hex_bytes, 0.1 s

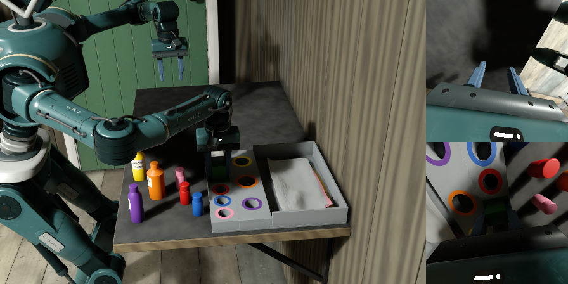R -7 728 1112, -1 100 0, -100 -1 -8, 38. L -151 603 1475, 0 100 0, -99 0 -15, 49. Base. Camera 1608, -2 50 87, 100 3 0

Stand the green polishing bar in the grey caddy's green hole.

8008008008008008008E68008008008008008008EA800800800
